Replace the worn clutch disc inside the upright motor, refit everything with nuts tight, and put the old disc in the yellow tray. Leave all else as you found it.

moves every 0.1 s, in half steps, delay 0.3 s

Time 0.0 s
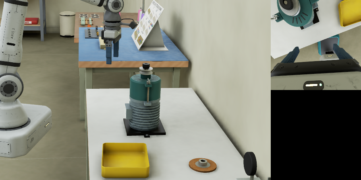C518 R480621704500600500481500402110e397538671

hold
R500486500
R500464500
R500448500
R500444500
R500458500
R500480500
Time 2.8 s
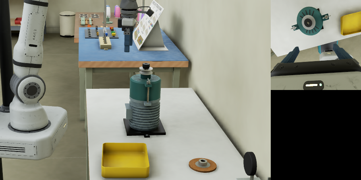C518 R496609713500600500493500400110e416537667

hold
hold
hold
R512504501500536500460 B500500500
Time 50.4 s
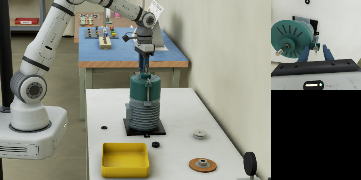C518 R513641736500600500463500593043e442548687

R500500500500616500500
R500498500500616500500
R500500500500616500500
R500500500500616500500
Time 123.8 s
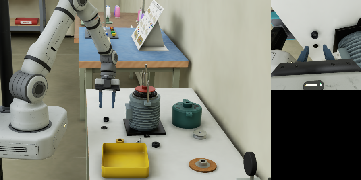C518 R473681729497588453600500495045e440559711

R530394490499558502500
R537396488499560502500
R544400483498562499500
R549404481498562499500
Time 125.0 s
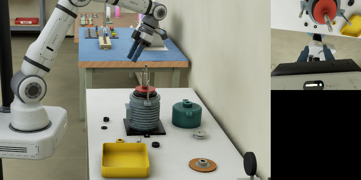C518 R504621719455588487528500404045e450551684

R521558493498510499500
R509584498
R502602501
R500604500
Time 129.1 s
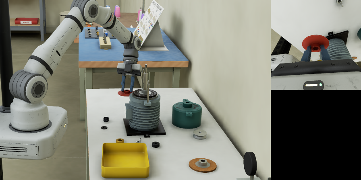C518 R495675753494588453599501488030e451571719

R500564500500488500500
R500536500
R500514500500500500515
hold
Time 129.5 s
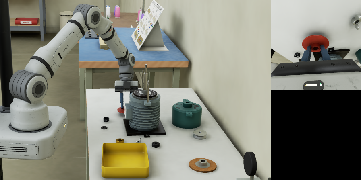C518 R495695753504588453600500508030e452579725

hold
hold
hold
hold
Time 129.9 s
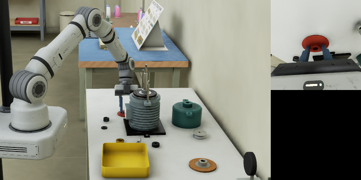C518 R496698753504588453600500509043e453582727

R500474500
R498444499500506500500
R498412499501518498500
R500396500500532500500
R500384500500540500500
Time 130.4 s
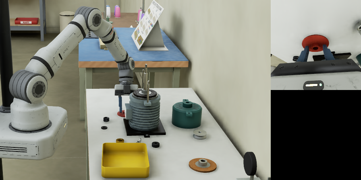C518 R496695753504588453600500509045e452579725

R498382499500546500500
R498382499500552500500
R500382500499556502500
R501384498499556502500
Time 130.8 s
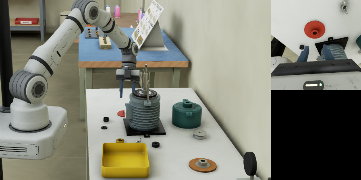C518 R495673753494588454599500486045e450570718

R502384494499558502500
R509392476500560500500
R523400455500560500500
R534414433499558502500
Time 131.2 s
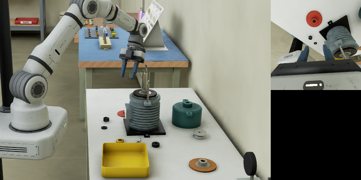C518 R495652753478588459588500453045e451566713

R541428420499558502500
R544442411499554502500
R545450407500552500500
R548464405498546499500
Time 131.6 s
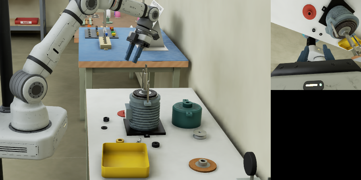C518 R499631745463588472561500421045e452560702

R547480407498540499500
R537506427500530500500
R524532453500520500500
R512564479
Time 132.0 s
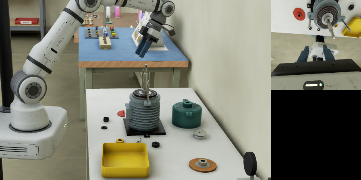C518 R509620726455588487527500404045e455556689

R504592493
R500610500500500500500
R499612502
R500602500
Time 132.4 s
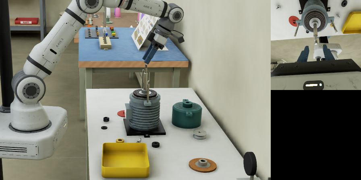C518 R515629715453588495512500401045e459557683

R500584500
R500556500500502500500
R500532500500504500476
R500514500
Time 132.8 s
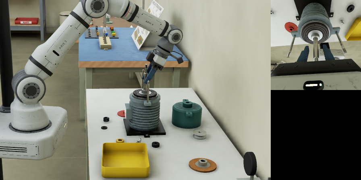C518 R515649715453588495512500401045e463561685

R500504500499498498500
hold
R498498499500498500500
hold
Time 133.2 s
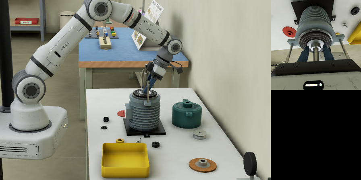C518 R515657715453588496510500401039e466563686

hold
R500498500
hold
hold
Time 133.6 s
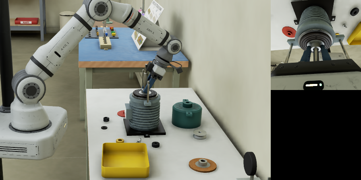C518 R515657715453588495511500401031e466563686

R500476500
R500448500
R500418500
R498400499
R500388500
R500388500
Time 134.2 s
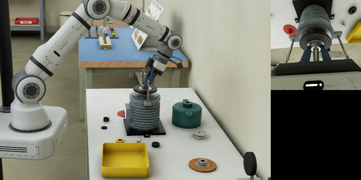C518 R515648715453588495511500401031e463560685

R501400498
R504414495
R520438474
R538462453
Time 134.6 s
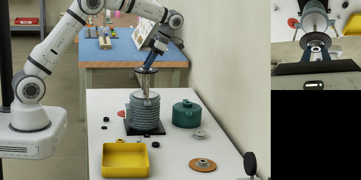C518 R515628715453588495511500401031e459557683

R557486431500502500500
R567504419
R568520415500502500500
R565534417500502500500
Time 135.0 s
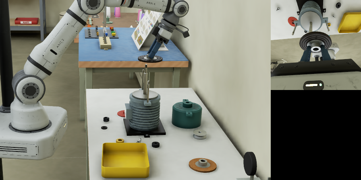C518 R520616708453588495511500401031e460556681

R564548422498502499500
R560558428498502499500
R555570432500502500500
R549578437500502500500
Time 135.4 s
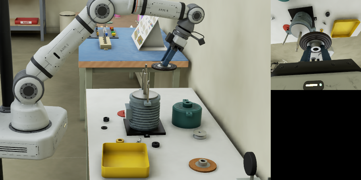C518 R534621691453588496509500400031e470563675

R545584444500502500500
R540590453499504498500
R534596460
R529600465500502500500
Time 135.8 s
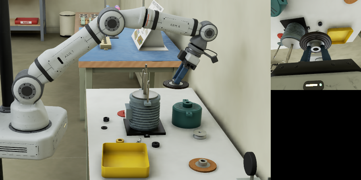C518 R545636678452588497508500400031e480573669

R523604469500502500500
R520606474
R514606481501502498500
R512608487
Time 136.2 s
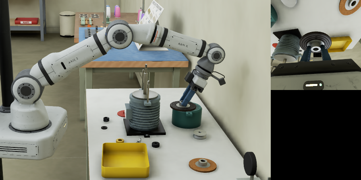C518 R552657669453588497506500400031e488585665

R507610490500502500500
R504606495
R502588499500502500500
R500564500
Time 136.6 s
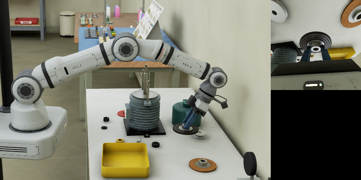C518 R555679666453588498505500400031e494596663

R500534500
R500514500501500498515
hold
R498500499500500500500
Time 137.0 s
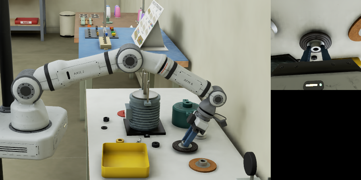C518 R556696665453588499504500400031e498607663

hold
hold
R500498500
hold
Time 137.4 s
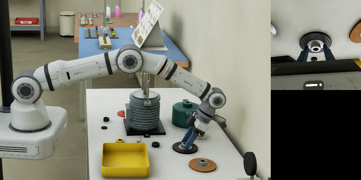C518 R556697665453588499503500400046e499607662

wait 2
R500476500500502500500
R501454496500506500500
R507444477500526500500
R515448454500548500500
R524460432500572500500
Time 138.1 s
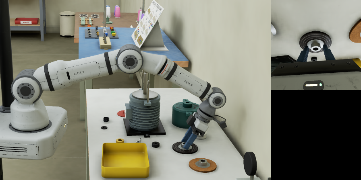C518 R556696665453588499503500400046e498607662

R527472420500586500500
R528486415500592500500
R528494415500592500500
R528504415500592500500
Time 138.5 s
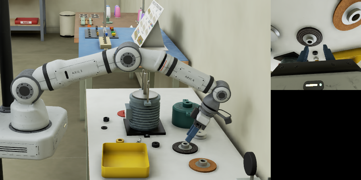C518 R559685657455588513472500404046e497603654

R528514415500586500500
R524526432500568500500
R516532457500548500500
R507524481501526498500
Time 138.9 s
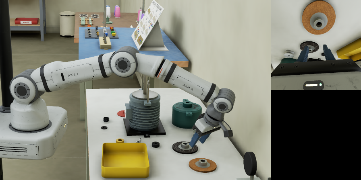C518 R566684637475588540414500448046e494604634

hold
hold
hold
R503512505
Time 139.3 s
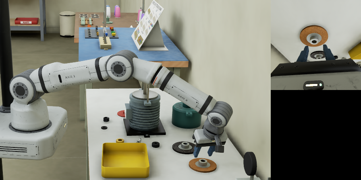C518 R568689629488588546403500475046e493605629

R504524507
R504530507
R503526503
R499522502500502500500
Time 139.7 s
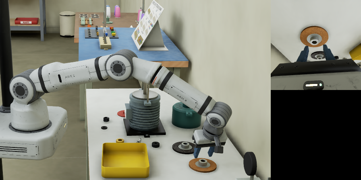C518 R569690629489588546403500476046e493605629

R500516500500502500474
R500508500
R500502500500498500500
hold
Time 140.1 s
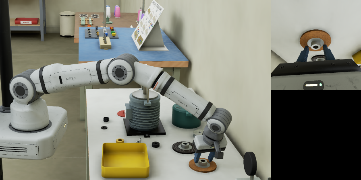C518 R569696630489588546403500476046e494608629

hold
hold
hold
R500476500500496500500
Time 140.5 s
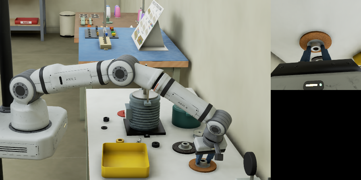C518 R569697630489588546403500476031e494609629

R498448499500494500500
R497416503500488500500
R494398507500482500500
R492388512500476500500
R487388517500472500500
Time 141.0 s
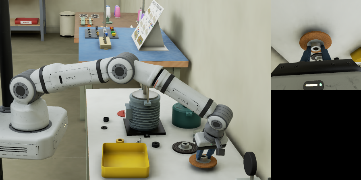C518 R569688630487588545404500471031e493605630

R483390524499470502500
R481392532499470502500
R474396540500468500500
R470400546500466500500
